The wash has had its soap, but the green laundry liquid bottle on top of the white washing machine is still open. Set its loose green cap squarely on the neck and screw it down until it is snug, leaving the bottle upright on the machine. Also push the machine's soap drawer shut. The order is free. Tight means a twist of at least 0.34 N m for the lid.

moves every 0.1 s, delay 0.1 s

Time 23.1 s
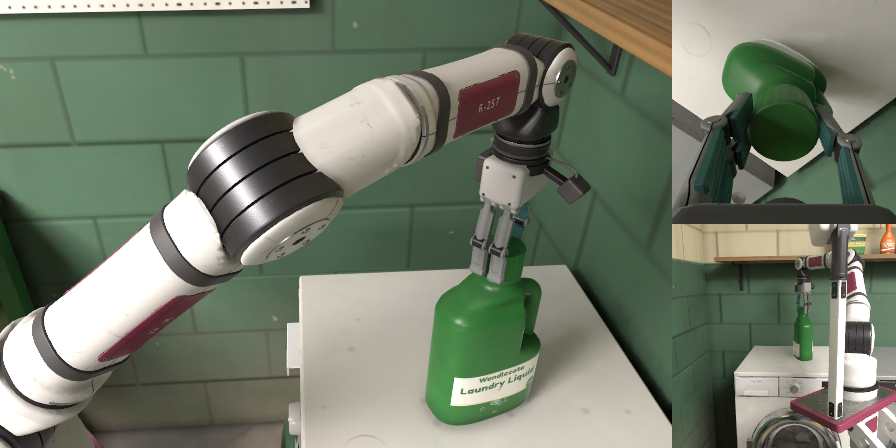C532 R553611405500600500581500558056e483555353

R499505499500552501500
R499505499500552501500
R499506499500552501500
R499506499500552501500
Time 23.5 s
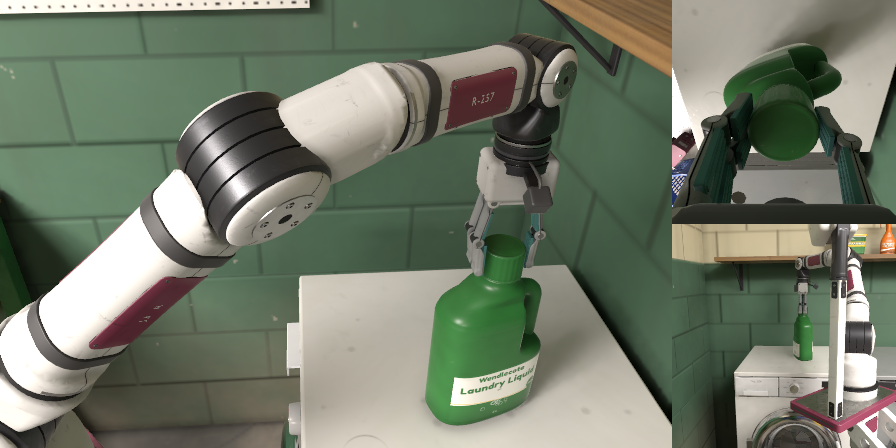C532 R553611405501600500599499485056e481552356

R499506499500552501500
R499506499500551501500e497498506
R499506499500552501500e498498506
R498506499500553501500e497497507
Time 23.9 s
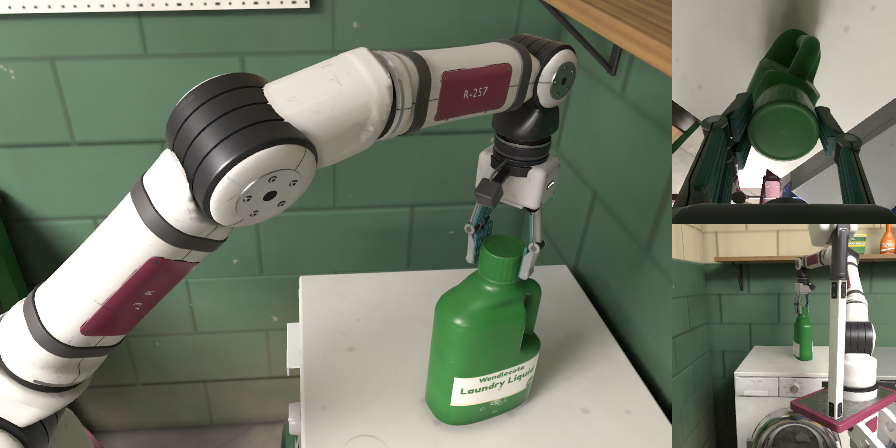C532 R553611405501600500560499420056e479550359

R498507499501552501500
R498507499501552501500
R498507499500551501500
R498507499500552502500
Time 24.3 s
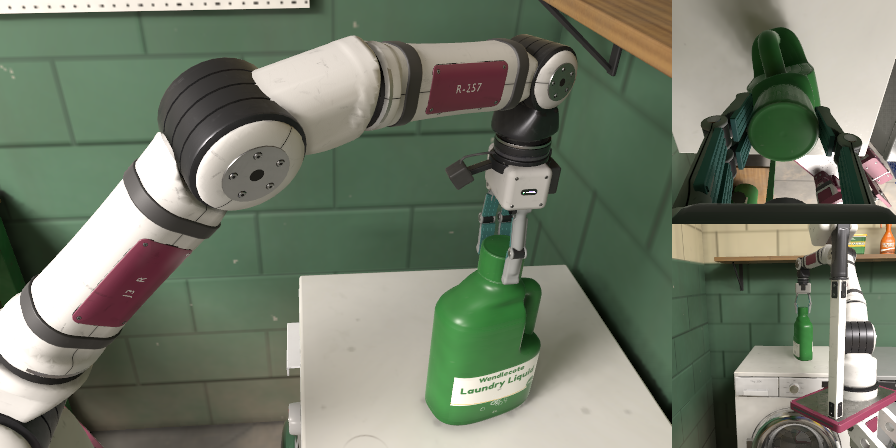C532 R553611405501600500488500401056e476548363

R498506499501550501500
R498504499500538501500
R498501499500524501500
R498500500500512500500
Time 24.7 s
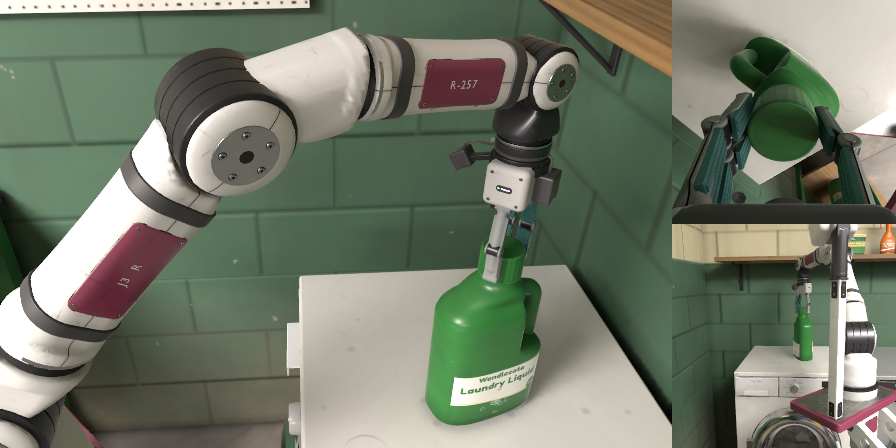C532 R553611405500600500436500423056e475547366

hold
R499500500500501501500
hold
hold
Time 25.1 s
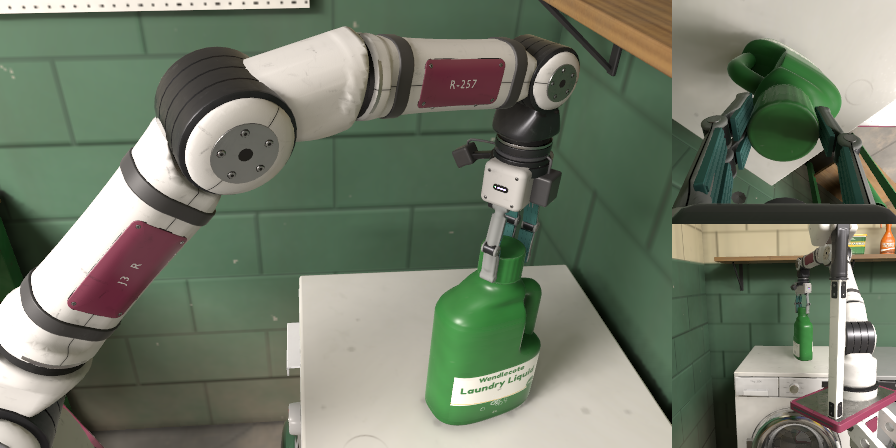C532 R553611405500600500434500425056e475547367

R499499500
R499497500500500500513
hold
hold
hold
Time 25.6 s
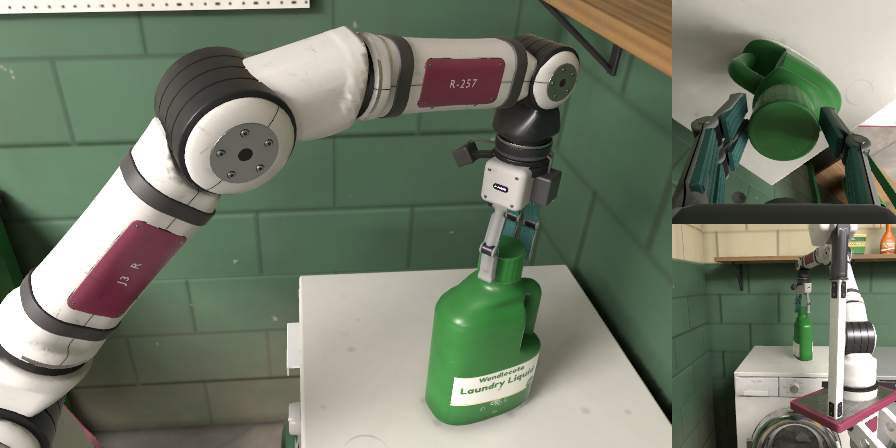C532 R553611405500600500434500425069e475547367

R499495500
R499481499
R499469499500500500496e501501500
R499475500
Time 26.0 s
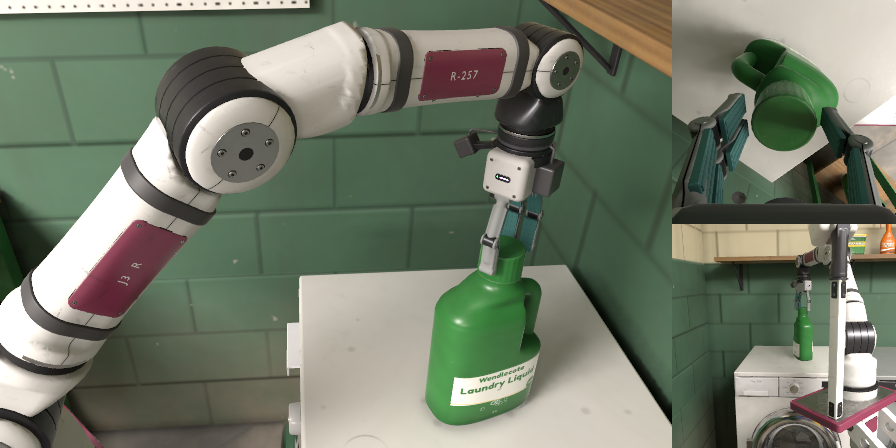C532 R553604405500600500434500425069e475547367

R499489499
hold
hold
R499498500500500500464
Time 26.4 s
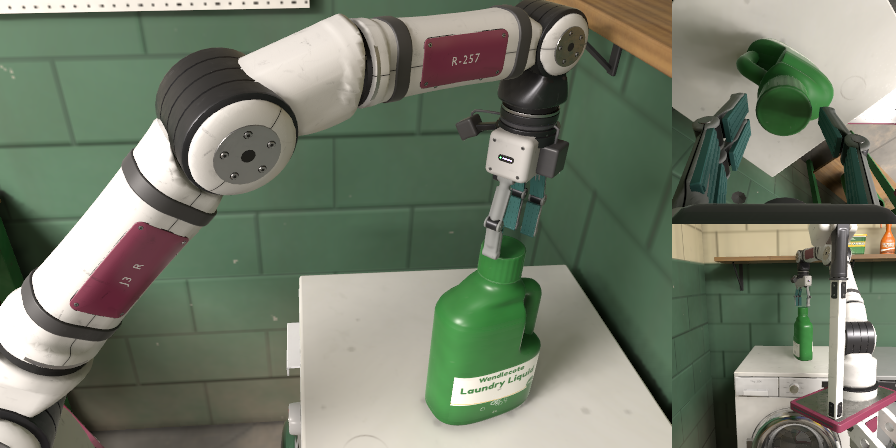C532 R553602405500600500434500425065e475548367

hold
hold
hold
R499500499
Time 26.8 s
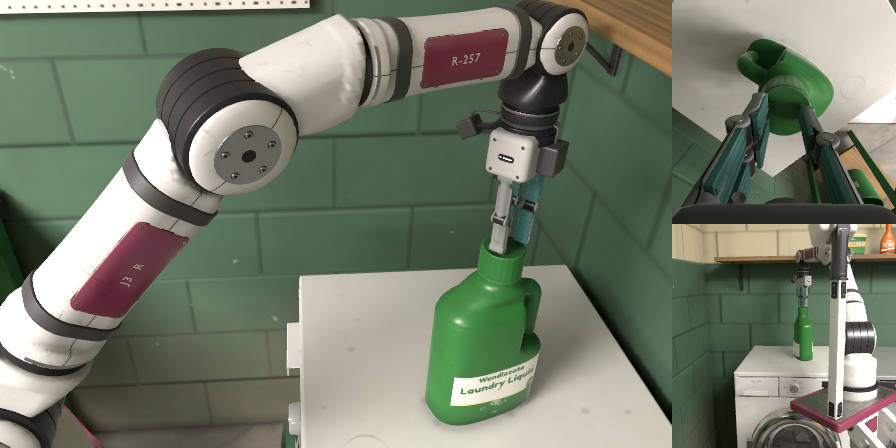C532 R553602405500600500434500425029e475548367

R499505499
R499510500
R499515500
R499521500500501501500
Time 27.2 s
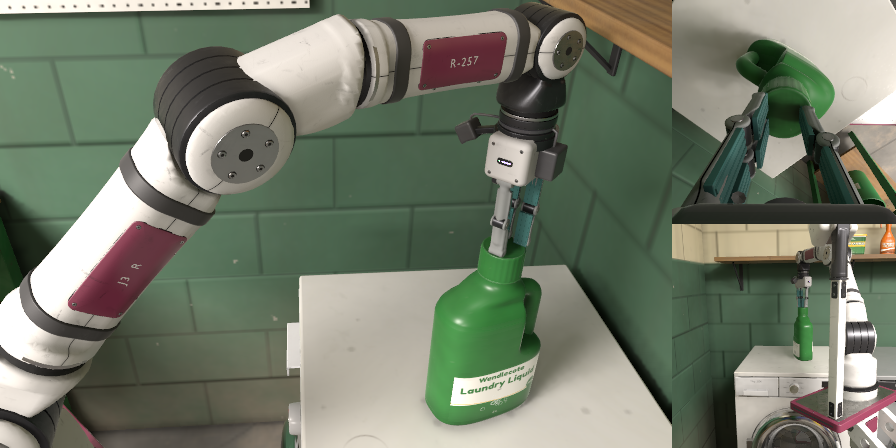C532 R553603405501600500434501425030e474547367

R499523500500508502500
R499525500500516502500
R500525501499528502500
R500525501499539503497
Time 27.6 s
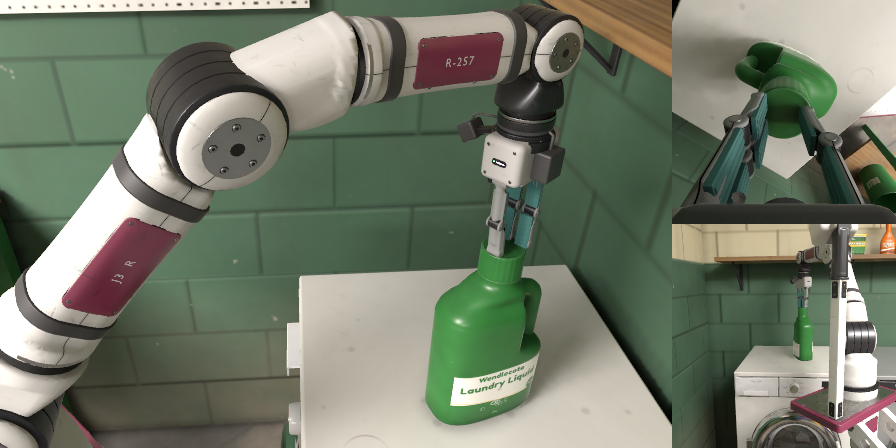C532 R553603405502600501418502443031e473546368

R500525501500544503500
R500525501500544502500e501502505
R500525500499543502500e502503505
R501525500500542503500e502503506
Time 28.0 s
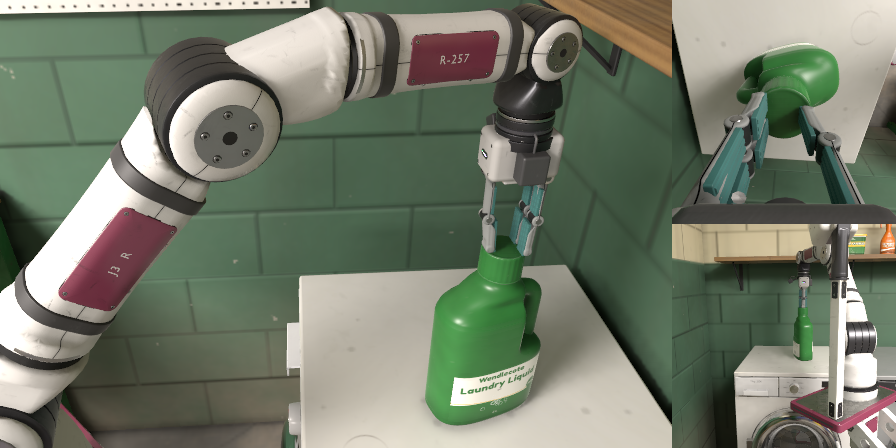C532 R553603405502600500400502504031e472546370

R501525500500534502500e501502505
R501525500500524502500
R500525500500514503500
hold
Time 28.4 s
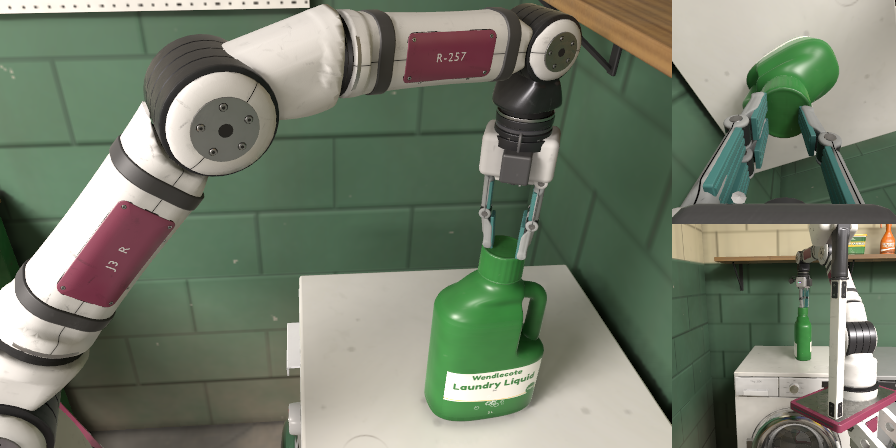C532 R553603405502600500407502537031e472546372

hold
R499515499500501502500
R499505499500500502500
R499498498
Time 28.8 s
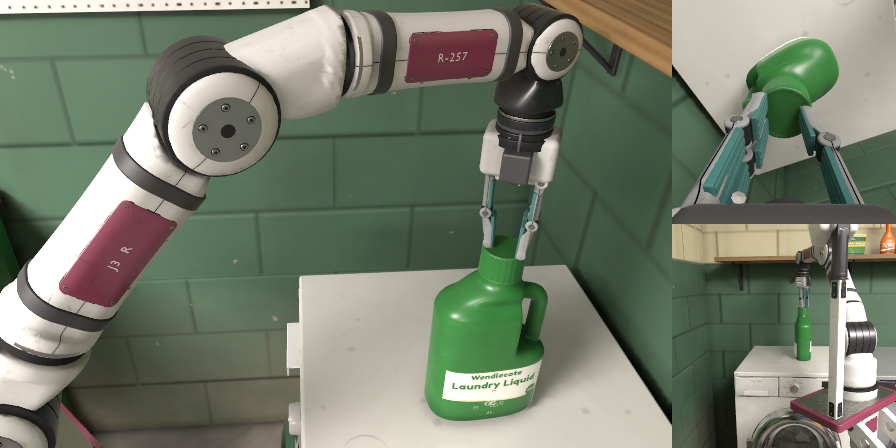C532 R553603405501600500407501537030e472546372

R498492498501500499518
R494486498501500497500
R488483497501500496540
R478485495501500497532
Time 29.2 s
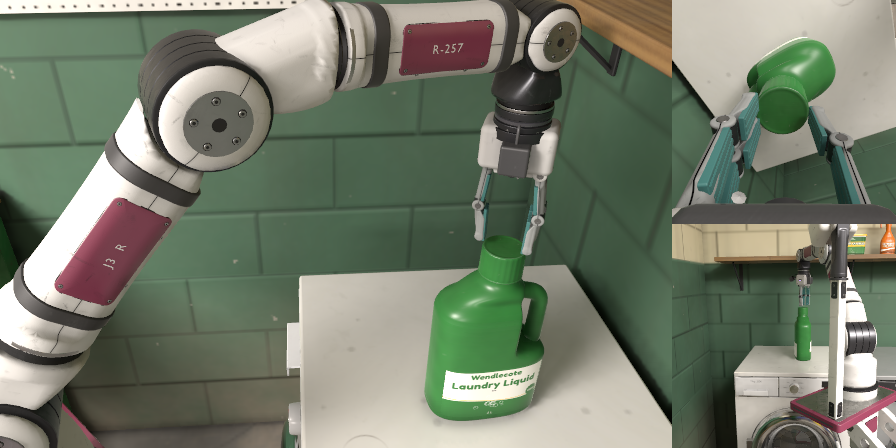C532 R551599404504600501407504537062e468543371

R468486493500500498540
R462488491500500499530
R460490491500500500531
R467493492
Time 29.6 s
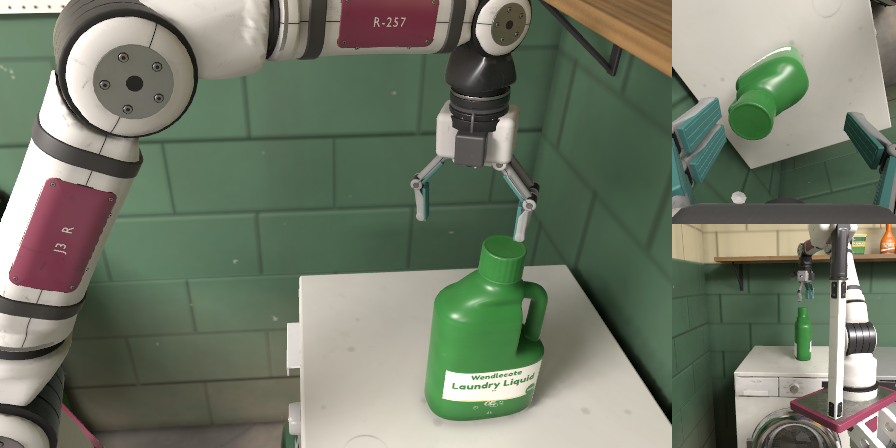C532 R536595401506600501407505537118e452532366

R477495495
R489497497
R496498499
hold
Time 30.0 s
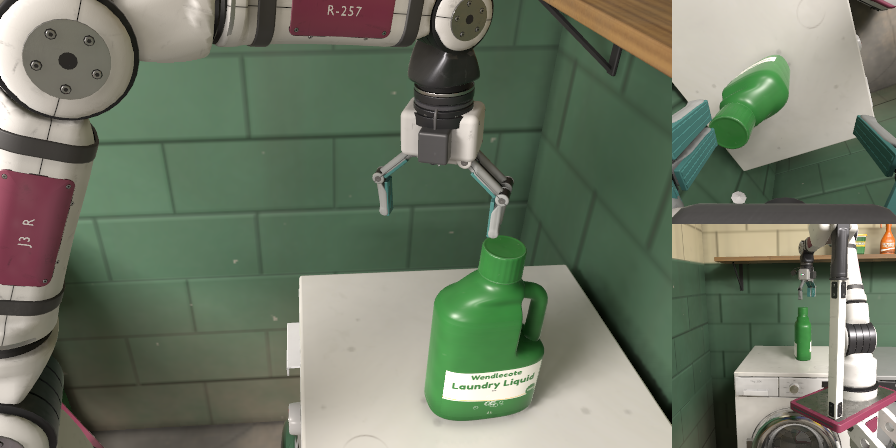C532 R530594400506600501407505537120e446530364

hold
hold
hold
hold
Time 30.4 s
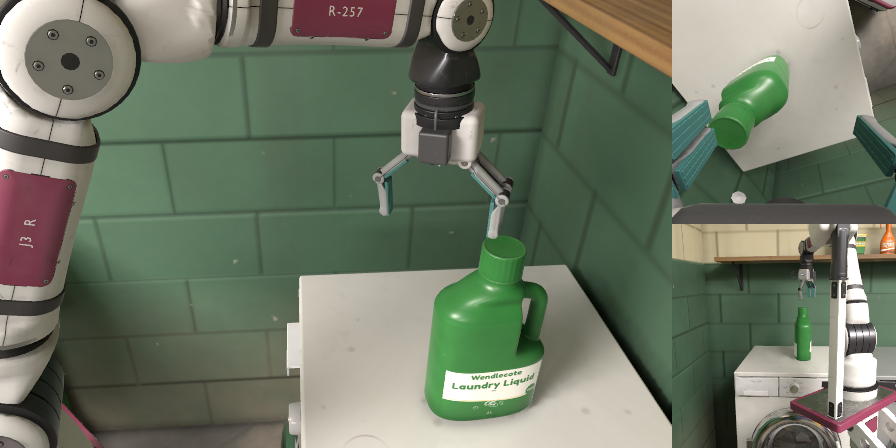C532 R530594400506600501407505537120e446530365

hold
hold
hold
hold
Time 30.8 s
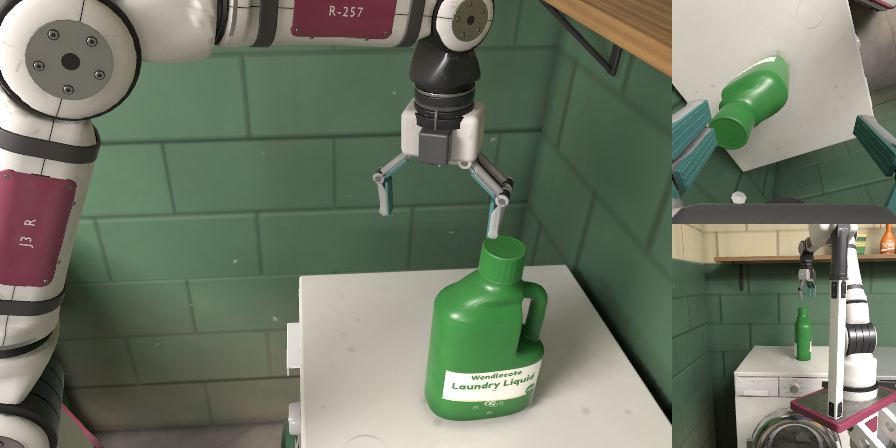C532 R530594400506600501407505537120e446530365

done
